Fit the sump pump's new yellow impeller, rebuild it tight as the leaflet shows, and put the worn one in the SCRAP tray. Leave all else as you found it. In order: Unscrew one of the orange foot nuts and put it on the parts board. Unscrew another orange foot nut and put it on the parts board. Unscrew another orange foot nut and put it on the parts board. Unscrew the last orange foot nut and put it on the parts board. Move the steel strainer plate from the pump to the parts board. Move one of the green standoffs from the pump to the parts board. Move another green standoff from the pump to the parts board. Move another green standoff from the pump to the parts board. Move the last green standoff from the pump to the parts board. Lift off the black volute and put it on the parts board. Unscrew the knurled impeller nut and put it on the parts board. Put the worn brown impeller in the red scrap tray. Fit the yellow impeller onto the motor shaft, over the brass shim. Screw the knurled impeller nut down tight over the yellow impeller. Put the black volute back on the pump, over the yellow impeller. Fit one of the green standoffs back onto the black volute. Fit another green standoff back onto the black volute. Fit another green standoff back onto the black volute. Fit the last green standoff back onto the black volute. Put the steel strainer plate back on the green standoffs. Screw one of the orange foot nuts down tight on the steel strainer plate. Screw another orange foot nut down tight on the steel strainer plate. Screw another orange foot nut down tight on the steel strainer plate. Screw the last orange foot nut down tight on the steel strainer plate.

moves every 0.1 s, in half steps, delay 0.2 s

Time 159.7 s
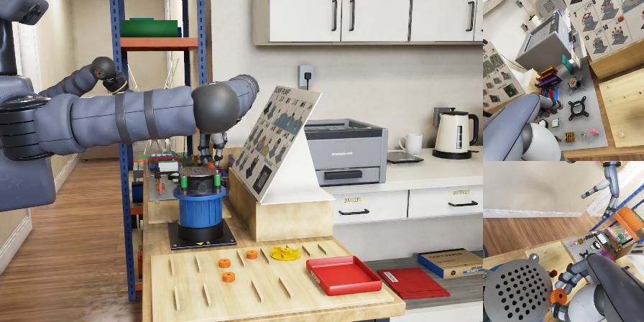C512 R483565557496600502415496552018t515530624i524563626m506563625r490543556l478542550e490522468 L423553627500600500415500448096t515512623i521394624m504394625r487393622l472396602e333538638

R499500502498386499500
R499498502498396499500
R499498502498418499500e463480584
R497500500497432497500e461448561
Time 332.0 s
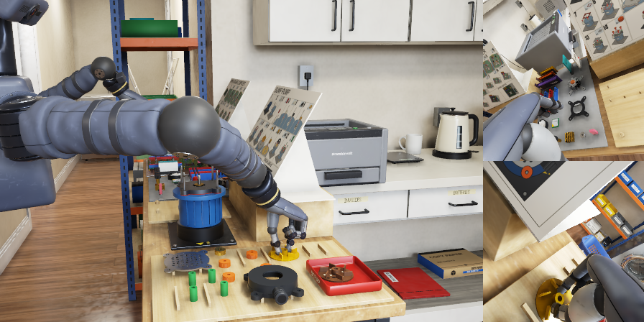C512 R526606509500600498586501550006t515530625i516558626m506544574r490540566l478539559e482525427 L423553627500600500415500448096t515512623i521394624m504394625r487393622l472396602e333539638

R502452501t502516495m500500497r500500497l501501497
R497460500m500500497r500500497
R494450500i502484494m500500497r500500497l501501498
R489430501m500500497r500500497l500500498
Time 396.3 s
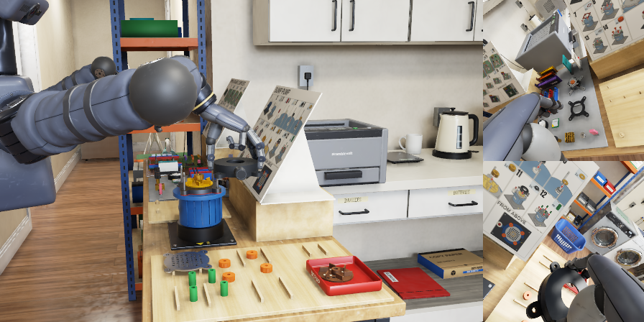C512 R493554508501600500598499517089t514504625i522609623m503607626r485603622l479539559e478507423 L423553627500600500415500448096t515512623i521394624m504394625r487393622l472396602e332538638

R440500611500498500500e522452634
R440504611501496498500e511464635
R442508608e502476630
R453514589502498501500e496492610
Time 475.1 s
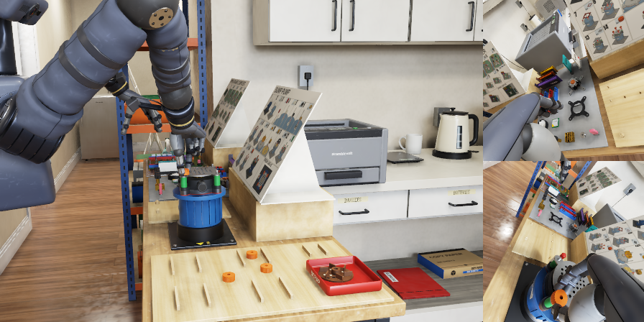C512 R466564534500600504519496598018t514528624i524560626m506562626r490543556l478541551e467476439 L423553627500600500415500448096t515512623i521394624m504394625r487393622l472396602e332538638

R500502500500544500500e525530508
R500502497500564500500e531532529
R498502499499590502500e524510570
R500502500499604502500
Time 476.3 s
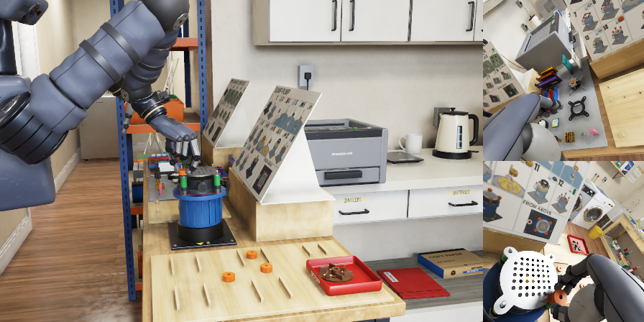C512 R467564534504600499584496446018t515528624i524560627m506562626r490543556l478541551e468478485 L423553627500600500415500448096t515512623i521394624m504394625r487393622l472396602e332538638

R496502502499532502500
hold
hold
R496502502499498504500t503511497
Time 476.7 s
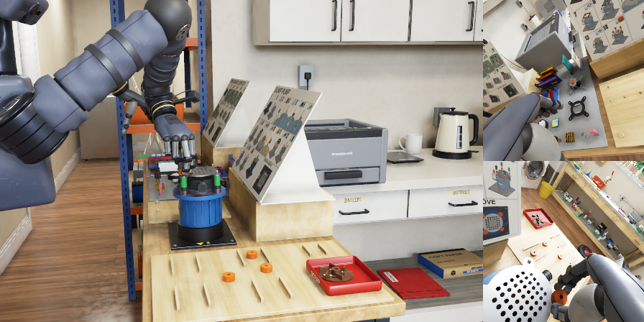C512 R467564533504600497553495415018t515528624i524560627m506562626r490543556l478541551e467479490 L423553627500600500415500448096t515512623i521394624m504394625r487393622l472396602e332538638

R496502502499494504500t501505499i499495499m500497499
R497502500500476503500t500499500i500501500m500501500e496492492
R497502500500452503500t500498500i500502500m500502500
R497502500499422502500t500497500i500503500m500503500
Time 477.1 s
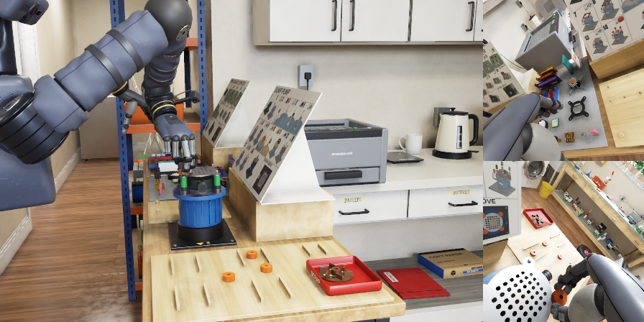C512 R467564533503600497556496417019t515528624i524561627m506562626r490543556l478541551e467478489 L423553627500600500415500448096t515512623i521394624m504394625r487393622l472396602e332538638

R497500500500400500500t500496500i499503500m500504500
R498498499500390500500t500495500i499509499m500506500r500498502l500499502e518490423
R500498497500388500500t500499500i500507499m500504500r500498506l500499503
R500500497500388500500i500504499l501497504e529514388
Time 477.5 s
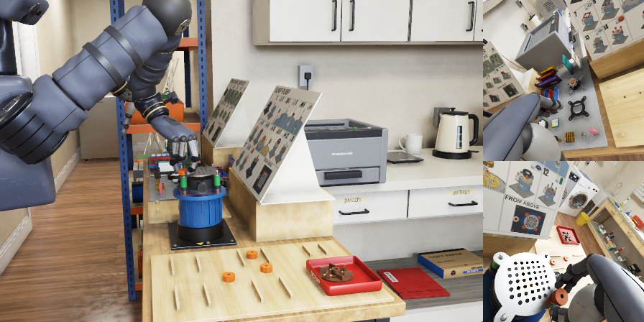C512 R467564534504600499594496467027t515524625i524565627m506567626r490542556l478541551e469476478 L423553627500600500415500448096t515512623i521394624m504394625r487393622l472396602e332538638

R500500497502388501500l501499505
R501500498502392501500i500499500r500500502e526542367
R501500498500398500500i500499500r500500502l500501503
R501498498501410498500r500500502l500500502
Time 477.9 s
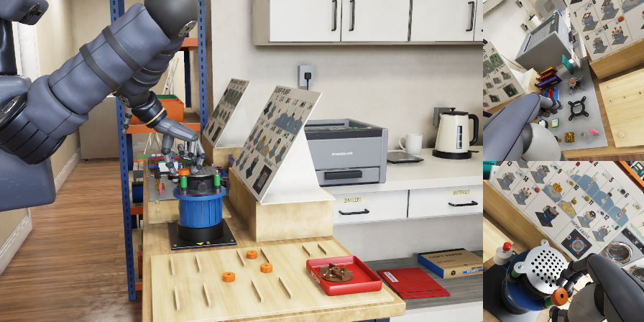C512 R467565534503600502582497558032t515524625i523570626m506570626r490540562l479539557e475482451 L423553627500600500415500448096t515512623i521394624m504394625r487393622l472396602e332538638

R502498501502424501500r500500502e494526430
R503500500500434503500r500500502
R503500500502438501500
R503498500502440501500r500500501e510538472
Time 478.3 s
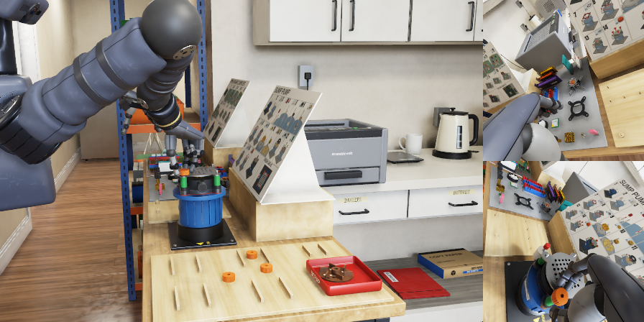C512 R466564533501600503533497594031t515524625i523570626m506570626r490540565l478539559e474488435 L423553627500600500415500448096t515512623i521394624m504394625r487393622l472396602e332538638

R504498501500442500500e525564479
R502500501501442498500e531582485
R503502500500436500500e534592497
R503500500500426500500e534592516
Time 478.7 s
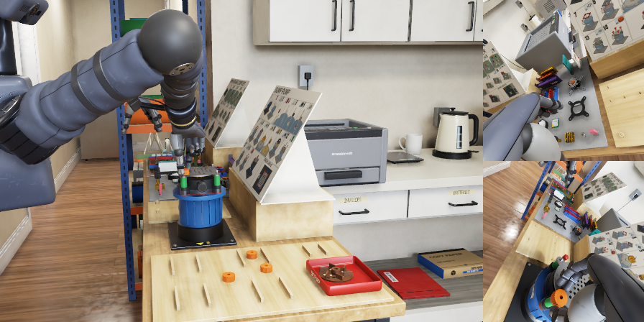C512 R467564534500600504495496600031t515524625i523570626m506570626r490540566l479539559e479501431 L423553627500600500415500448096t515512623i521394624m504394625r487393622l472396602e332538638

R500500500500418500500
R500502500500406500500
R499500502500394500500
R500500503500388500500e524520599
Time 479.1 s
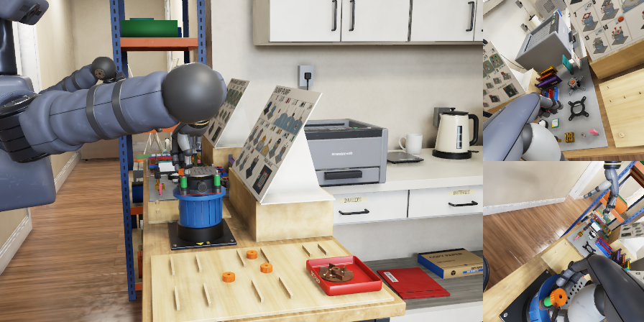C512 R467564533498600503441497581031t515524625i523570626m506570626r490540566l479539559e486516438 L423553627500600500415500448096t515512623i521394624m504394625r487393622l472396602e332538638

R500502503500386500500
R499502502498386499500e508504611
R500500500498386499500e499496609
R500498500498386499500e491492603
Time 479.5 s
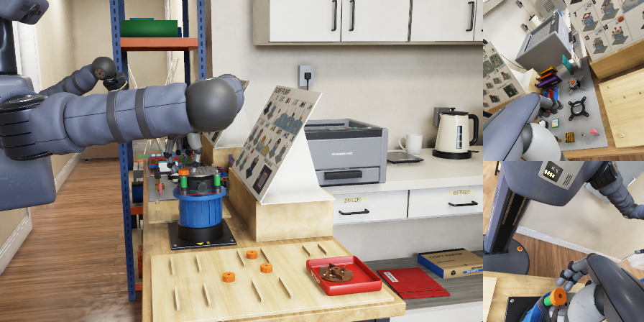C512 R467564534495600501401495509031t515524625i523570626m506570626r490540566l479539559e490519460 L423553627500600500415500448096t515512623i521394624m504394625r487393622l472396602e332538638

R499500502500386497500e481462597
R499502502500386494500e469420583
R502498501500388494500e456398573
R500498500498388496500e455410556
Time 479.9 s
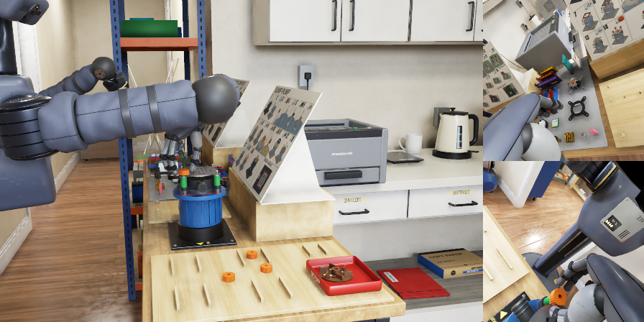C512 R466564534496600499428496430031t515524625i523570626m506570626r490540566l479539559e486511480 L423553627500600500415500448096t515512623i521394624m504394625r487393622l472396602e332538638

R501498498500390497500e463438537
R501500498498426499500e477462517
R501500498498470499500
hold
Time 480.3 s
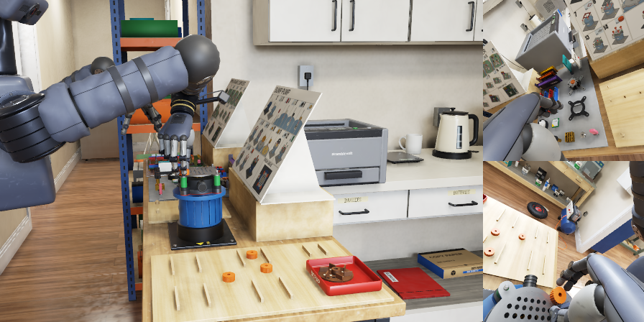C512 R466564534500600496501496400031t515524625i523570626m506570626r490540566l479539559e479497488 L423553627500600500415500448096t515512623i521394624m504394625r487393622l472396602e332538638

hold
R500500500500504500500t500503500i500496500m501497500
Rt500505500i500494500m501494500
R498500499500504500500t500505500i500494500m500494500
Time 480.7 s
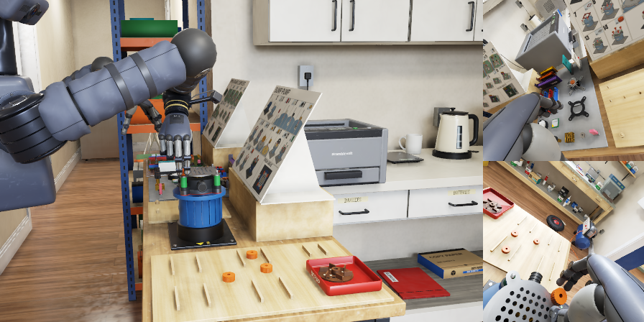C512 R467564534500600496507496400031t515524625i523570626m506570626r490540566l479539559e479496488 L423553627500600500415500448096t515512623i521394624m504394625r487393622l472396602e332538638

R500500500500508500500t500505500i500493500m500494500
R500500500500526500500t499502500i500498500m500494500
R500500500500548500500t500502499i500497499m500498499
R500500500502576501500t501507498i499495498m500496497r500500499l500500499e510506482
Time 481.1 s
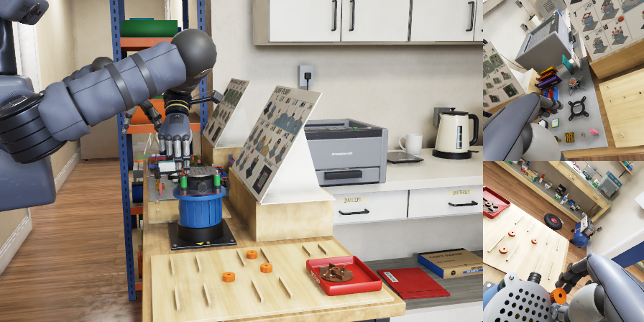C512 R467564534500600496501496400020t515528625i524564626m506563626r490540566l479539559e479497488 L423553627500600500415500448096t515512623i521394624m504394625r487393622l472396602e332538638

R500500500502600501500t502512497i499493498m499495497r500500497l501500497
R500500500500610500500e517504452
R500500500500612500500m500494498r500500497l501501497
R500500500500612500500t501511497i499493498r500500497e524520416
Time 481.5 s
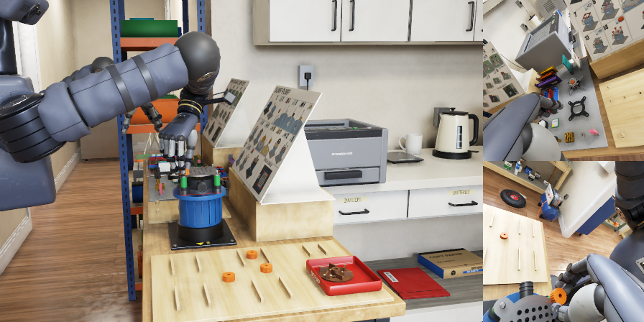C512 R467564534497600497433496426019t515529624i524563626m506562625r490540563l479539557e482499481 L423553627500600500415500448096t515512623i521394624m504394625r487393622l472396602e332538638

R500500497502612501500t501512497l500500498e527538400
R500500497502612501500r500500497l500500498e522544388
R500500497500612500500t501510497i498494498m499496498l500500498
R498500499500612500500t502512497m499495498r500501497l500501498e490498392
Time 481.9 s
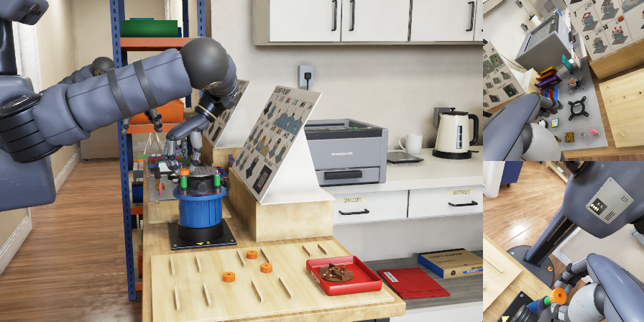C512 R467564534496600500400496491018t515529624i525563626m507562625r490540561l479540555e487505460 L423553627500600500415500448096t515512623i521394624m504394625r487393622l472396602e332538638

R498500499500612500500i498493498l500501498
R498498499500608500500e468466410
R498500499503602500500r500501499l500501499
R497500500503584500500e461440459
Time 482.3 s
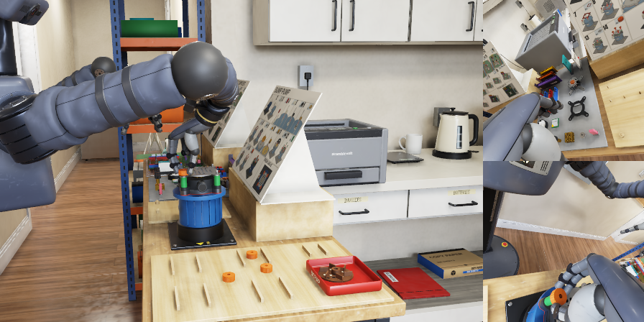C512 R467564534497600502428497569018t515529624i524562626m506562625r490541557l478541552e482502439 L423553627500600500415500448096t515512623i521394624m504394625r487393622l472396602e332538638

R497498500501562498500
R497500500498552499500i499494498r499501499
R497500500498550499500
R497500500498548499500e450414531
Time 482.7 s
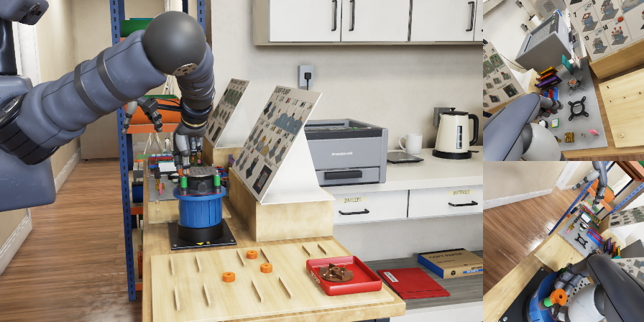C512 R467564534499600504478496598018t515529624i523562626m506562625r490542557l478542551e474488434 L423553627500600500415500448096t515512623i521394624m504394625r487393622l472396602e332538638

R498500499498542499500e465442526
R498500499498538499500e481470516
R498500499498538499500e495492509
R497500500500538497500t505513496e510512503
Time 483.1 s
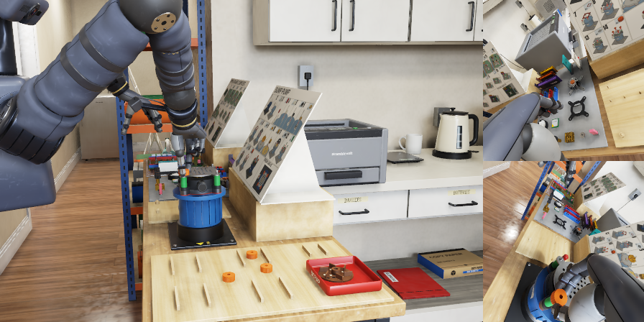C512 R467564534499600504513496599018t514529624i523562625m506562625r490542556l478542551e467476439 L423553627500600500415500448096t515512623i521394624m504394625r487393622l472396602e332538638

R497500500500540497500e521524502
R499500502498552499500e532536512
R499500502498576499500e542540541
R499500502498594499500
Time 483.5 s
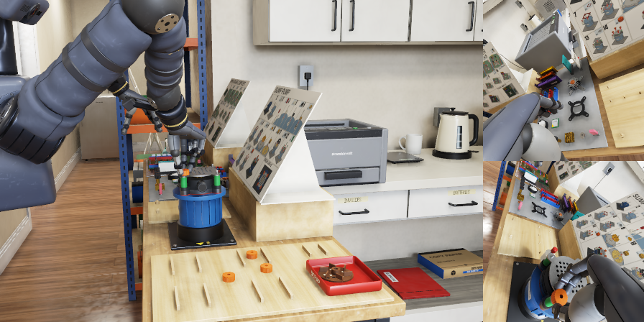C512 R467564533501600504542496590018t514529624i523562625m506563625r490542556l478542551e471481440 L423553627500600500415500448096t515512623i521394624m504394625r487393622l472396602e332538638

R497500503498606499500
R497498503497612497500
R499500504497612497500e470468637
R500500503497612497500
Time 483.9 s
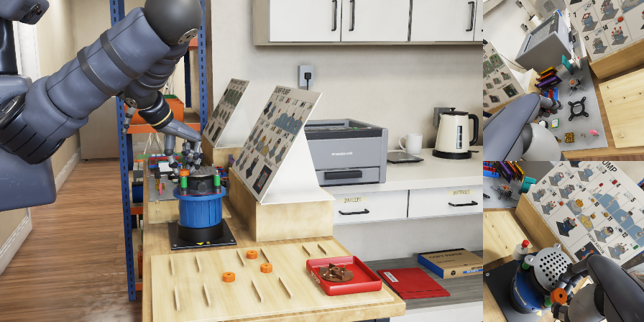C512 R467564533502600503592497539018t515530624i524563626m506563625r490542556l478542551e473479461 L423553627500600500415500448096t515512623i521394624m504394625r487393622l472396602e332538638

R500498503497614497500
R500500503496614499500e476506590
R500500503497612500500
R500498503497598500500
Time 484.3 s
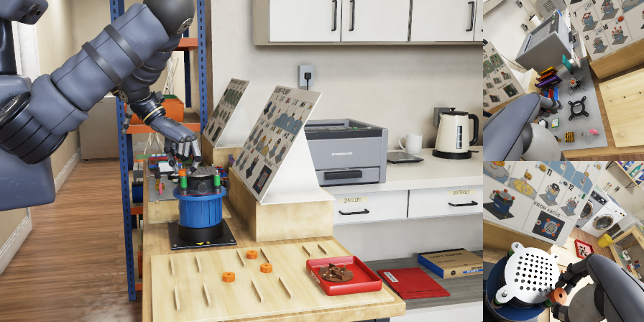C512 R467564533503600500590497456018t516530624i524563626m506562625r490542556l478542551e468477484 L423553627500600500415500448096t515512623i521394624m504394625r487393622l472396602e332538638

R500498503497556500500
hold
hold
Rt502510498i499492498
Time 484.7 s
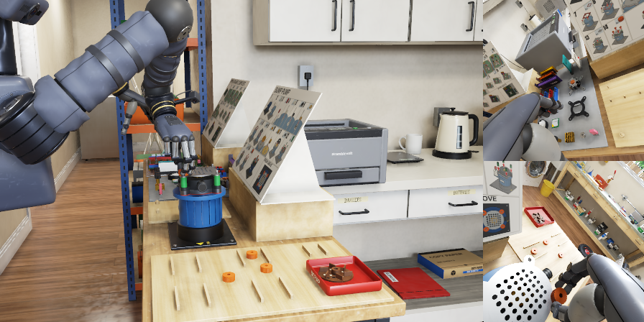C512 R467564534502600497552497415018t516530624i524563626m506563625r490542556l478542551e468479490 L423553627500600500415500448096t515512623i521394624m504394625r487393622l472396602e332538638

Rt501506499i499495499m500497499
R500500500500498500500t500501500i500499500m500499500
R500500500500490500500t500499500i500501500m500501500
R499500502500470500500t500498500i500502500m500502500
R500500500500446500500t500497500i500503500m500504500
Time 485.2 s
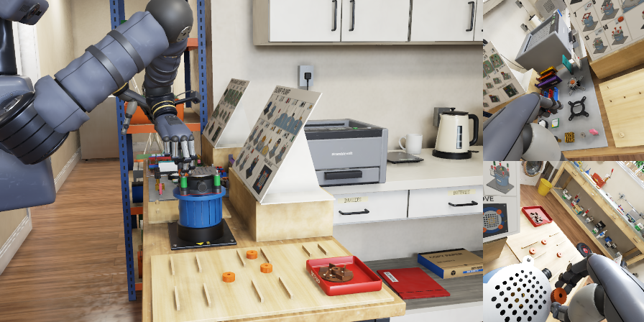C512 R467564533502600497553496416020t516529624i524564626m506563626r490542556l478542551e468479489 L423553627500600500415500448096t515512623i521394624m504394625r487393622l472396602e332538638

R500498500501418498500t500496500i500504500m500504500e501482462
R500498500501398498500t500498500
R500500497498388499500i500503500m500503500r500499502l500499501
R500500497500388500500r501497503l500500503e525502403
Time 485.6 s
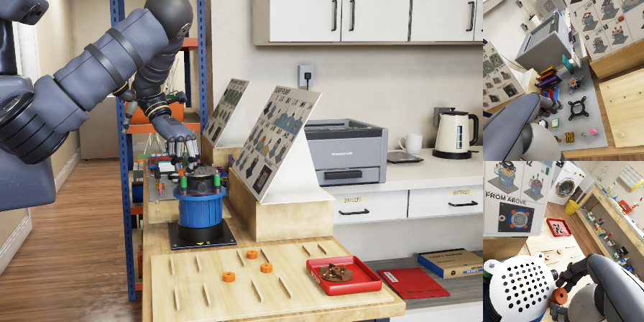C512 R467564534503600499587496451028t516525624i524568626m506568626r490542556l478542551e468477481 L423553627500600500415500448096t515512623i521394624m504394625r487393622l472396602e332538638

R500500497500388500500t499499500i500500499r500499506l500499504
R500500497500390500500r500499504e531532371
R500500497502394501500r500500503l501497504
R501498498503398500500m501500499r500500502l501498503e514550375
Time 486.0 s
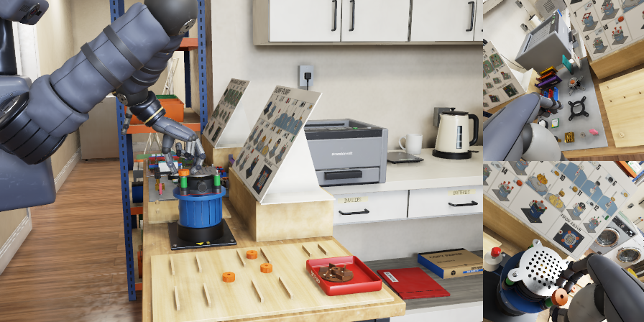C512 R466564534504600501594496534030t516525624i524570625m506570626r490540561l478541555e474480458 L423553627500600500415500448096t515512623i521394624m504394625r487393622l472396602e332538638

R503500497503412500500r500500502l501499503
R501500498500428500500r500500502e493520437
R502502501499434502500r500500502
R503500503502436501500r500500502
